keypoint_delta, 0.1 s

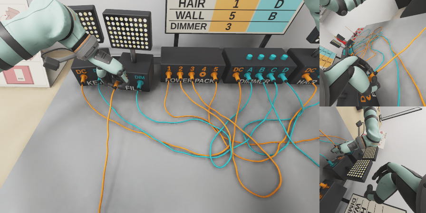R -3 102 363, 21 82 54, -93 0 36, 8, tips 15 24 91, 15 55 91, 5 36 62. L -124 323 319, 1 100 0, -99 1 11, 0, tips 15 -30 89, 16 -47 91, 6 -37 53. Base. Head 0 34. Camera 1204, 0 79 61, 100 0 0

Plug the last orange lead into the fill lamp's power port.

R500500500504500498496500502t500500500i500500500m500500500 L500500500504500500495500501t503482490i504519486m500500500 E499499
